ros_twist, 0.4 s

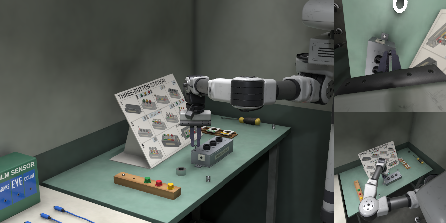R 622 141 80, 0 0 -100, 87 49 0, 9. Camera -208 1552 675, 54 -80 -28, -83 -56 -1

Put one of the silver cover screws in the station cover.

twist: {linear: {x: 0.001, y: -0.001, z: -0.006}, angular: {x: 0.00, y: 0.00, z: 0.00}}
gripper: {position: 0.000}
